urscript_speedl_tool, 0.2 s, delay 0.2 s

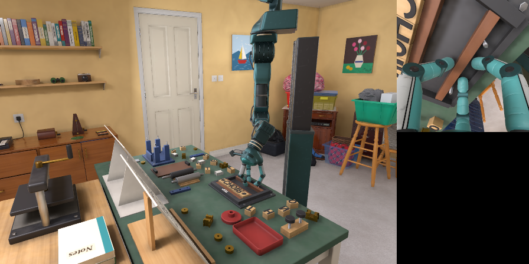R 217 502 984, -3 100 -2, 87 4 49, 32, tips 0 -24 153, 21 12 152, -21 12 152. Base. Camera 526, -1 26 97, 100 3 0

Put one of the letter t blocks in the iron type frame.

speedl(in_tool([0.044, -0.025, -0.099, 0.14, 0.02, 0.13]), a=5)
rq_move(178)
set_thumb([0.000, -0.045, 0.000])
set_index([0.034, 0.021, 0.000])
set_middle([-0.041, 0.020, -0.001])
set_base([0.000, 0.000, 0.00])
